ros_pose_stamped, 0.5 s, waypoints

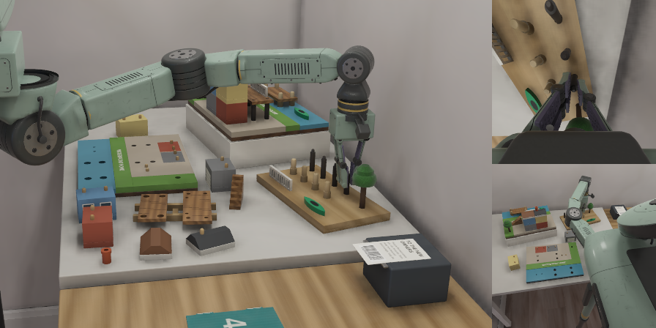R 879 -6 59, 0 0 -100, 100 -4 0, 11. Base. Camera 337 -1395 645, 21 91 -36, 98 -22 2
pose: {position: {x: 0.8791, y: -0.0062, z: 0.0593}, orientation: {x: -0.721, y: -0.693, z: -0.001, w: 0.002}}
gripper: {position: 0.0109}
base: {forward: 0.0000, left: 0.0000, turn_left: 0.000}

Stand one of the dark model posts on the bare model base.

pose: {position: {x: 0.8727, y: -0.0024, z: 0.0981}, orientation: {x: -0.721, y: -0.693, z: -0.003, w: 0.000}}
gripper: {position: 0.0071}
base: {forward: -0.0006, left: 0.0000, turn_left: 0.000}
